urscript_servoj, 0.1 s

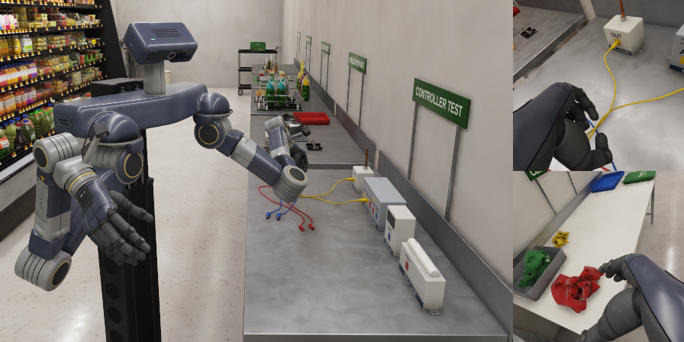R joints 89 56 -24 114 70 -102 64, 382 -445 317, 58 51 -63, 59 -80 -10, 96, tips 15 -12 123, 21 106 124, 4 106 125, -13 107 122, -28 104 102. L joints 19 60 76 114 -38 -89 -20, 226 596 117, 27 -4 -96, 5 -100 5, 10, tips 18 -29 107, 18 -65 108, 6 -44 74, -10 -40 66, -21 -39 60. Torso joints 569. Base. Camera 982 -1080 706, -47 83 -30, 87 50 1
servoj([1.5526, 0.9834, -0.4165, 1.9894, 1.2294, -1.7769, 1.1175]) # right
rq_move(0) # right
set_thumb([0.015, -0.012, 0.123]) # right
set_index([0.021, 0.106, 0.124]) # right
set_middle([0.004, 0.106, 0.125]) # right
set_ring([-0.013, 0.107, 0.122]) # right
set_little([-0.028, 0.104, 0.102]) # right
servoj([0.3289, 1.0444, 1.3331, 1.9915, -0.6575, -1.5480, -0.3568]) # left
rq_move(228) # left
set_thumb([0.018, -0.029, 0.107]) # left
set_index([0.018, -0.065, 0.108]) # left
set_middle([0.006, -0.044, 0.074]) # left
set_ring([-0.010, -0.040, 0.066]) # left
set_little([-0.021, -0.039, 0.060]) # left
set_torso([0.569])
set_base([0.000, 0.000, 0.0000])

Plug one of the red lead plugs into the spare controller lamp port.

servoj([1.5529, 0.9830, -0.4162, 1.9895, 1.2303, -1.7769, 1.1171]) # right
servoj([0.1952, 0.9767, 1.4356, 2.1250, -0.4970, -1.6493, -0.5202]) # left
rq_move(229) # left
